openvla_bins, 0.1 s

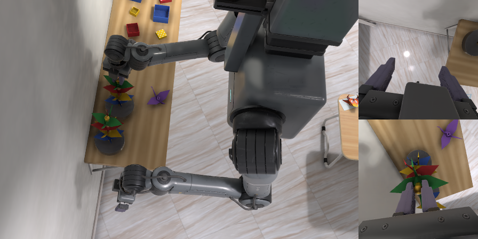R -226 -150 1629, -10 41 91, 94 35 -5, 18. L -192 249 1468, -30 37 88, 8 -91 41, 94. Base. Camera 2484, 10 -40 -91

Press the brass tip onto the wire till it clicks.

128 128 128 128 128 128 86 128 128 128 128 128 128 255 128 128 128
